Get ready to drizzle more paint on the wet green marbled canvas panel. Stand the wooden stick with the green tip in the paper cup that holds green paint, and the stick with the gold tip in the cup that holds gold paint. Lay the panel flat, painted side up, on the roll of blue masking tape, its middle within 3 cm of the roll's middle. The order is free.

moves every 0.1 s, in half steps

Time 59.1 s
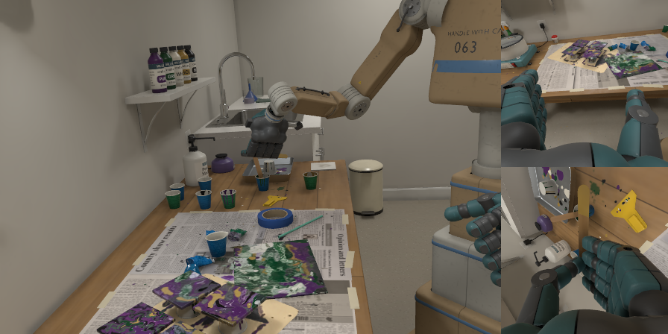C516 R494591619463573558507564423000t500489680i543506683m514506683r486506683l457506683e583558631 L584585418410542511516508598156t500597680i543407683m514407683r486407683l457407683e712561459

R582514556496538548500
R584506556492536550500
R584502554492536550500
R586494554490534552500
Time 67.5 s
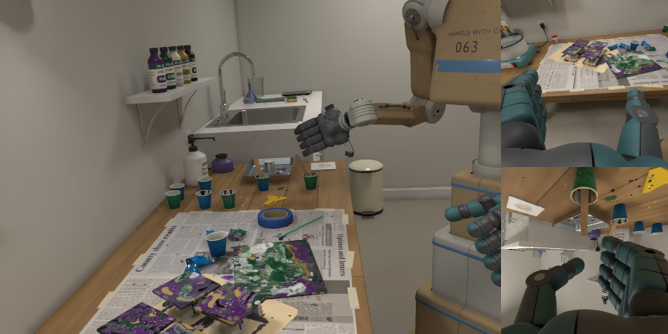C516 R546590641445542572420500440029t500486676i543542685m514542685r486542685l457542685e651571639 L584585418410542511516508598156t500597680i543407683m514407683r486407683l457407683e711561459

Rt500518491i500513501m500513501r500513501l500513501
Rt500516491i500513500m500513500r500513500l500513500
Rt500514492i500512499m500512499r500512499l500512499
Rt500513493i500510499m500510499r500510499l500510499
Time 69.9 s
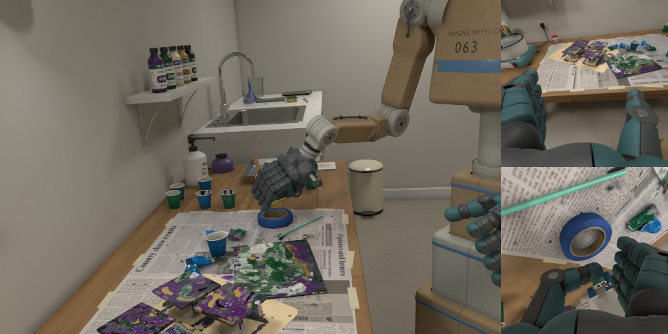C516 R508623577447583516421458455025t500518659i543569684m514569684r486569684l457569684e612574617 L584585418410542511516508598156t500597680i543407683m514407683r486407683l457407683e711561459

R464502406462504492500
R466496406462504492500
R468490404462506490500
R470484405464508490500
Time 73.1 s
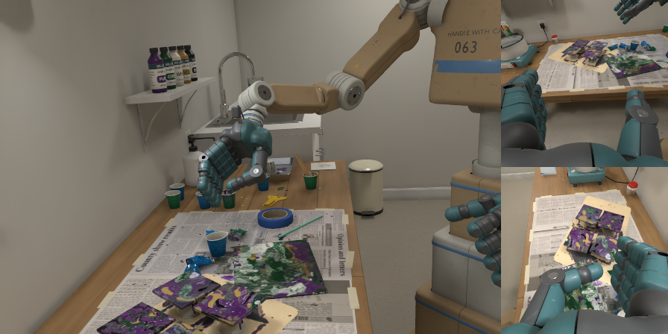C516 R482580485476567430405500533025t500518659i543569684m514569684r486569684l457569684e566541581 L584585418410542511516508598156t500597680i543407683m514407683r486407683l457407683e712561459

hold
R502498502 L502500502
R502508502e494500490 L502508502e486512497
R504522504e494516490 L500522504e488528497
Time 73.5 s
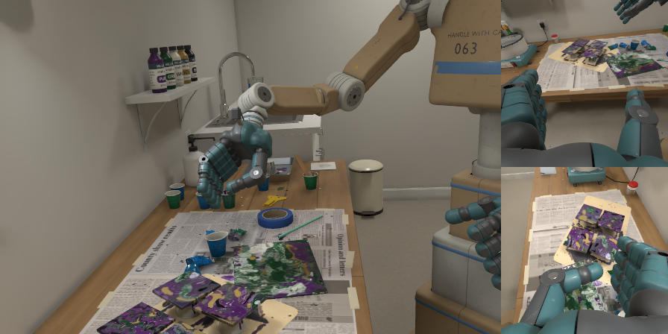C516 R482580485476567430405500533025t500518659i543569684m514569684r486569684l457569684e565542581 L584586418410542511516508598156t500597680i543407683m514407683r486407683l457407683e712562459

R504538504e494528492 L500536504e488538497
R502544504e494530490 L500544502e486542499
R502546502e494530490 L502546502e486542499
R502540502e494530490 L502538504e488540497
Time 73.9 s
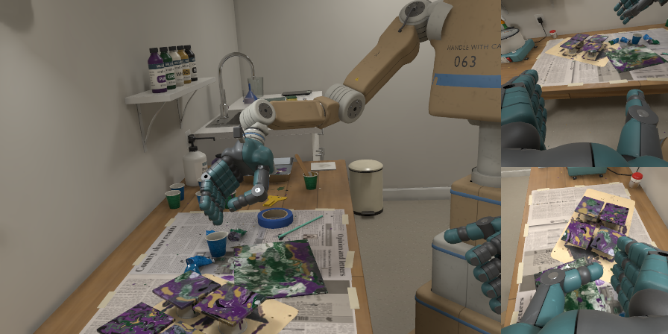C516 R482592485476567430405500532025t500518659i543569684m514569684r486569684l457569684e566551581 L584598418410542511516508598156t500597680i543407683m514407683r486407683l457407683e711571460

R504536504e494530490 L502536504e488540497
R504532504e494530492 L502532502e488538495
R502532504e492528492 L502532502e488538495
R500534504e492528490 L500534502e488538495
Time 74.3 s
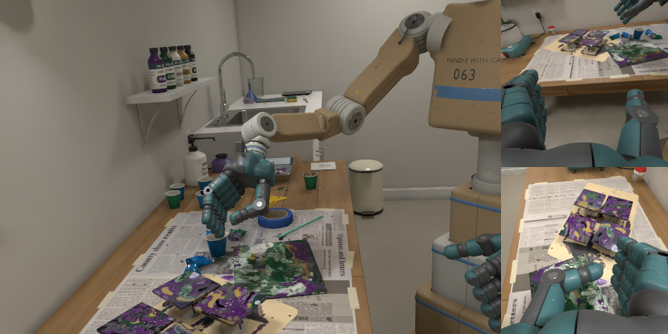C516 R482601485476567430405500532025t500518659i543569684m514569684r486569684l457569684e566560581 L584606418410542511516508598156t500597680i543407683m514407683r486407683l457407683e712580459

R502538504e492530490 L500538502e488540497
R502536502e494530492 L500536502e488540497
R502532502e494530492 L502532504e490540496
R502532504e492532492 L502532504e490540496
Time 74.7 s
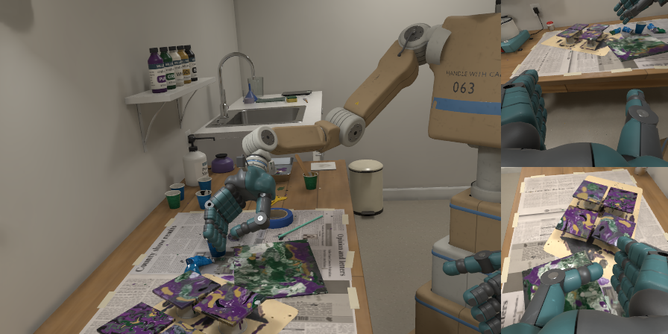C516 R482608485476567430405500533025t500518659i543569684m514569684r486569684l457569684e565569581 L584614418410542511516508598156t500597680i543407683m514407683r486407683l457407683e712589459

R502532504e492532492 L502534502e490540496
R504526504e492532492 L500526502e490538492
R502512502e492520492 L500512502e490526492
hold
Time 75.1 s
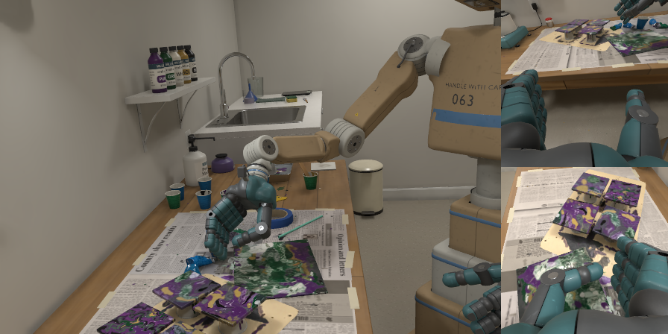C516 R482615485476567430405500533025t500518659i543569684m514569684r486569684l457569684e565578581 L584620418410542511516508598156t500597680i543407683m514407683r486407683l457407683e712596458

R502494502
hold
hold
hold
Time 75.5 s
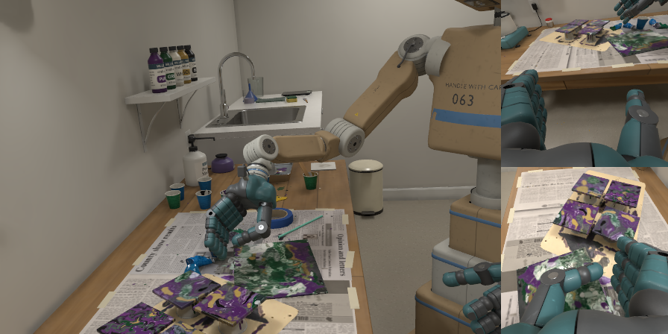C516 R482614485476567430405500533025t500518659i543569684m514569684r486569684l457569684e565577581 L584620418410542511516508598156t500597680i543407683m514407683r486407683l457407683e712596458

R504518504
R504534504
R504538506
R504528504
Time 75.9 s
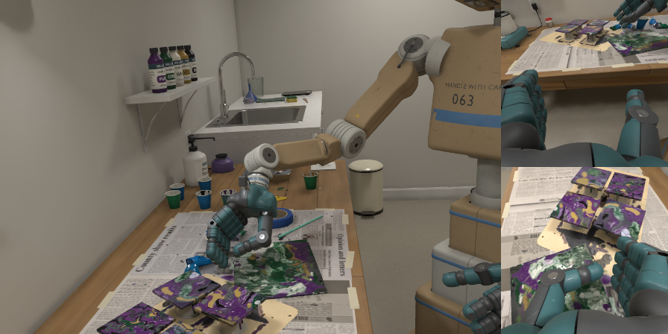C516 R482621485476567430405500532025t500518659i543569684m514569684r486569684l457569684e566578581 L584620418410542511516508598156t500597680i543407683m514407683r486407683l457407683e712596458

R504520504500500498500
R502512504
R502502504
hold
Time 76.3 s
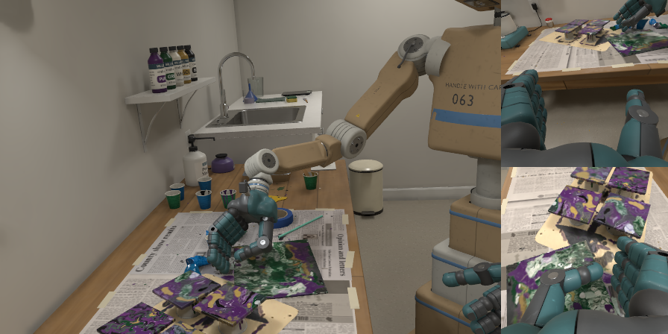C516 R482624485476567430405500532025t500518659i543569684m514569684r486569684l457569684e566578580 L584620418410542511516508598156t500597680i543407683m514407683r486407683l457407683e712596458

R502496504
hold
hold
R502500502
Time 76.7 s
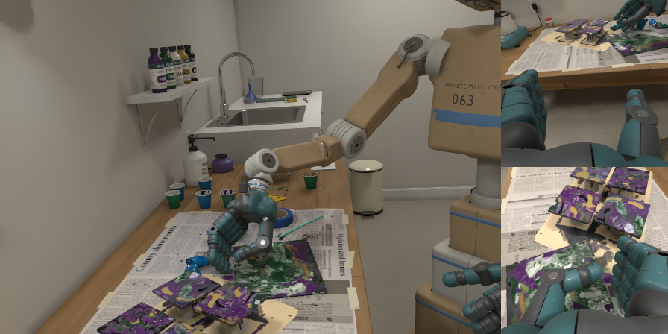C516 R482624486476567430405500532025t500518659i543569684m514569684r486569684l457569684e566578580 L584620418410542511516508598156t500597680i543407683m514407683r486407683l457407683e712596458

R502504502
R504506502
R504504504498500502500
R504506504
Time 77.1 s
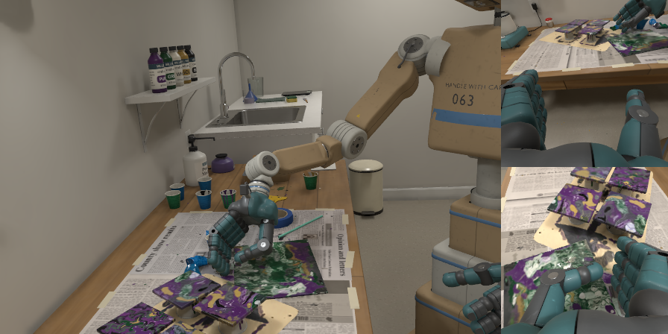C516 R482626485476567430405500532025t500518659i543569684m514569684r486569684l457569684e566579580 L584620418410542511516508598156t500597680i543407683m514407683r486407683l457407683e712596458

R502508504
R502496504i500500499m500500499r500500499l500500499
hold
hold
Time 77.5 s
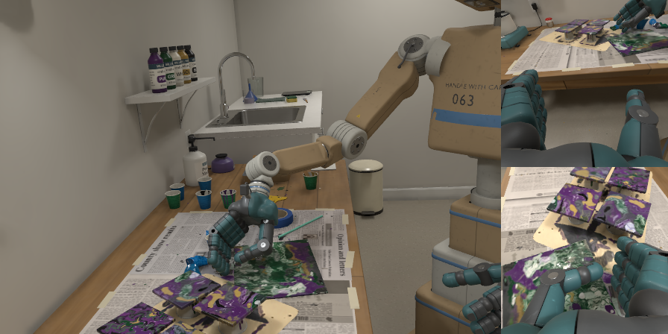C516 R482626486476567430405500532025t500518659i543568683m514568683r486568683l457568683e566579580 L584620418410542511516508598156t500597680i543407683m514407683r486407683l457407683e712596458

Ri500501500m500501500r500501500l500501500
Ri500501501m500501501r500501501l500501501
hold
Ri500500502m500500502r500500502l500500502
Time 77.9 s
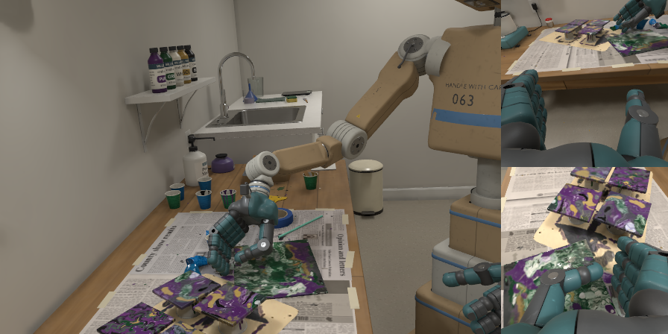C516 R482626486476567430405500532026t500518659i543569684m514569684r486569684l457569684e566579581 L584620418410542511516508598156t500597680i543407683m514407683r486407683l457407683e712596458

hold
R508498502500498500500i500499501m500499501r500499501l500499501
R520498501500494498500i500498499m500498499r500498499l500498499
R534498498500490498500i500501498m500501498r500501498l500501498
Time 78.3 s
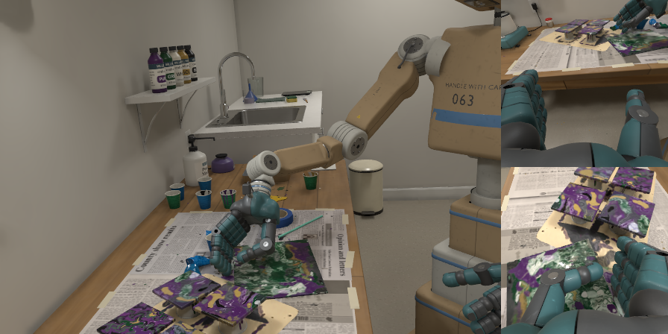C516 R484626485478567429405500530025t500518659i543568684m514568684r486568684l457568684e567580581 L584620418410542511516508598156t500597680i543407683m514407683r486407683l457407683e712596458

R544498496500486498500i500504497m500504497r500504497l500504497
R550498494500482498500i500504497m500504497r500504497l500504497
R554496494500482498500i500501498m500501498r500501498l500501498
R554496494500482498500i500497500m500497500r500497500l500497500
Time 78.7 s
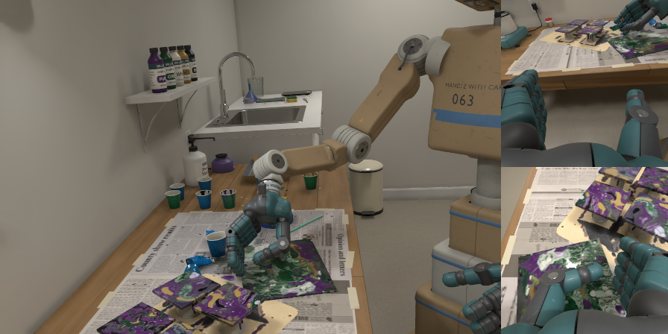C516 R494626484486568428402500519029t500518659i543572681m514572681r486572681l457572681e570584582 L584620418410542511516508598156t500597680i543407683m514407683r486407683l457407683e712596458

R552498494500482498500i500494503m500494503r500494503l500494503
R546498494500482498500i500496503m500496503r500496503l500496503
R540498496500484498500i500496503m500496503r500496503l500496503
R534500500500488498500i500496502m500496502r500496502l500496502
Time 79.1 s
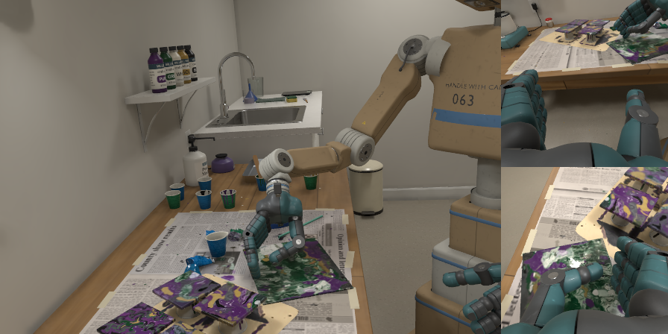C516 R504626482495568427400499507025t500518659i543568684m514568684r486568684l457568684e573586582 L584620418410542511516508598156t500597680i543407683m514407683r486407683l457407683e712596458

R528500499500492498500
R520500501i500499500m500499500r500499500l500499500
R510500500500498496500i500501499m500501499r500501499l500501499
R504500502i500504497m500504497r500504497l500504497
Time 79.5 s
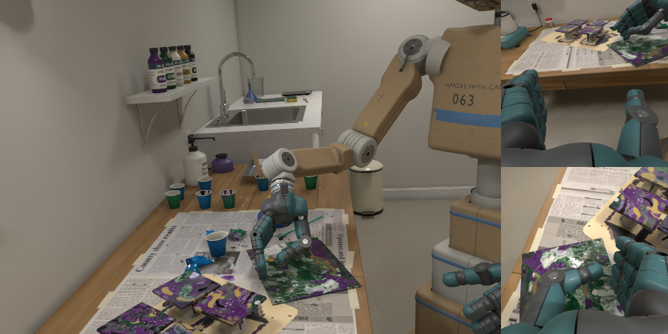C516 R508626482498569428400499503024t500518659i543567684m514567684r486567684l457567684e574587582 L584620418410542511516508598156t500597680i543407683m514407683r486407683l457407683e712596458

Ri500504497m500504497r500504497l500504497
Ri500505497m500505497r500505497l500505497
Ri500503499m500503499r500503499l500503499
Ri500501501m500501501r500501501l500501501
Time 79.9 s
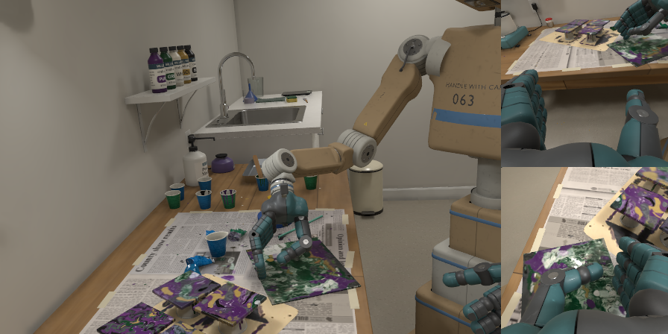C516 R508626482498569428400500502028t500518659i543571682m514571682r486571682l457571682e574587582 L584620418410542511516508598156t500597680i543407683m514407683r486407683l457407683e712596458

R504496500i500497503m500497503r500497503l500497503
R514496491500496500500i500496503m500496503r500496503l500496503
R525498479500490500500i500495503m500495503r500495503l500495503
R533498470502486498500i500494502m500494502r500494502l500494502
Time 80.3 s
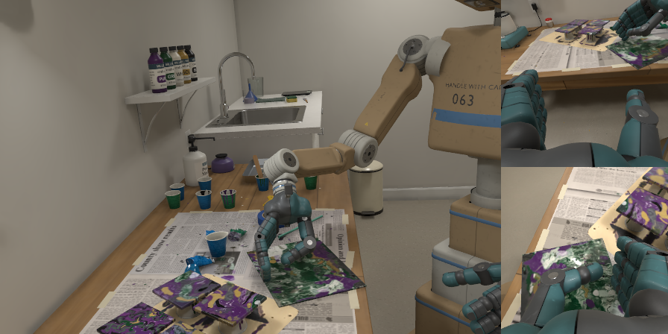C516 R511626479501569428400499498024t500518659i543568685m514568685r486568685l457568685e575587580 L584620418410542511516508598156t500597680i543407683m514407683r486407683l457407683e712596458

R540496464502484498500i500495501m500495501r500495501l500495501
R542498464502482498500i500498499m500498499r500498499l500498499
R540498468502482498500i500504497m500504497r500504497l500504497
R533496473502486498500
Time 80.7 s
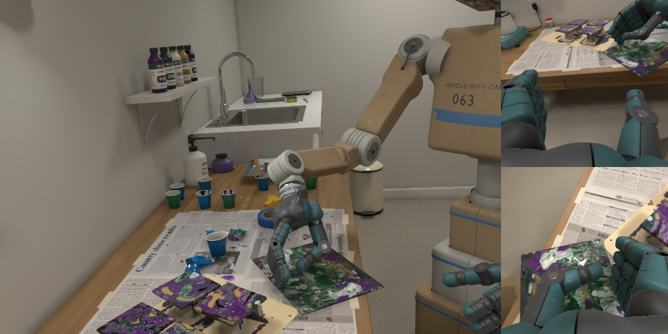C516 R519626472509571430401500487023t500518659i543566684m514566684r486566684l457566684e575584573 L584620418410542511516508598156t500597680i543407683m514407683r486407683l457407683e712596458

R527494477500490498500i500505497m500505497r500505497l500505497
R521496483500492498500i500504498m500504498r500504498l500504498
R514496491i500502500m500502500r500502500l500502500
Ri500500501m500500501r500500501l500500501
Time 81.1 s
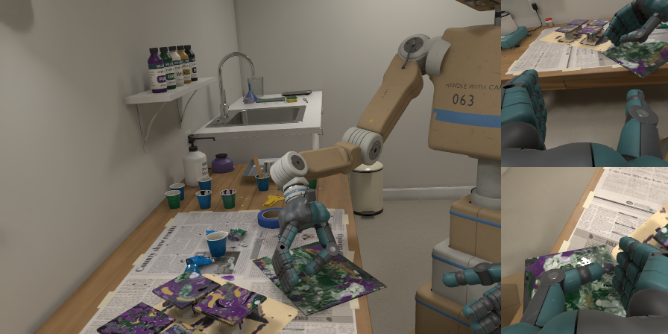C516 R523626467514572432402500481028t500518659i543572682m514572682r486572682l457572682e575582569 L584620418410542511516508598156t500597680i543407683m514407683r486407683l457407683e712596458

Ri500497502m500497502r500497502l500497502
R502496504i500495503m500495503r500495503l500495503
hold
Ri500495502m500495502r500495502l500495502
